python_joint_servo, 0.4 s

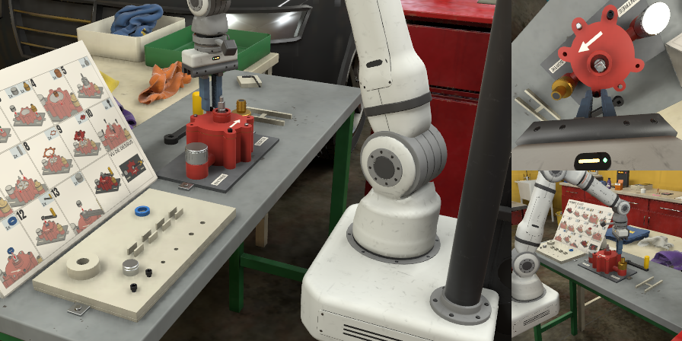R joints 19 16 109 0 55 -168, 504 -157 85, 0 -1 -100, 52 86 -1, 16. Torso joints 441. Camera -94 989 558, 35 -83 -44, -92 -40 1
arm.servo_j([0.338, 0.275, 1.900, -0.007, 0.965, -2.931])
arm.gripper.move(0.016)
torso.move(0.441)

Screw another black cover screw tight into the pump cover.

arm.servo_j([0.339, 0.275, 1.899, -0.007, 0.968, -2.622])
arm.gripper.move(0.001)
